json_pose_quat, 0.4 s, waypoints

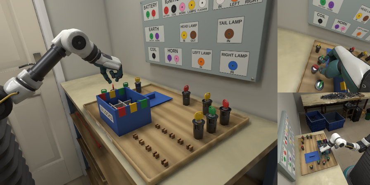R 580 -178 970, 12 32 -94, 98 -21 5, 5, tips 15 32 124, 15 62 125, 7 44 74, -10 40 66, -21 39 60. Base. Camera 318 -825 1163, 47 81 -35, 84 -54 -11
{"arm": {"position": [0.580, -0.178, 0.970], "rotation": [0.088, -0.764, -0.621, -0.152], "gripper": 0.005, "thumb": [0.015, 0.032, 0.124], "index": [0.015, 0.062, 0.125], "middle": [0.007, 0.044, 0.074], "ring": [-0.010, 0.040, 0.066], "little": [-0.021, 0.039, 0.060]}, "base": [0.000, 0.000, 0.000]}

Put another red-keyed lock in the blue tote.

{"arm": {"position": [0.583, -0.158, 0.944], "rotation": [0.091, -0.761, -0.625, -0.151], "gripper": 0.000, "thumb": [0.015, 0.036, 0.124], "index": [0.015, 0.057, 0.125], "middle": [0.007, 0.043, 0.073], "little": [-0.021, 0.039, 0.059]}}
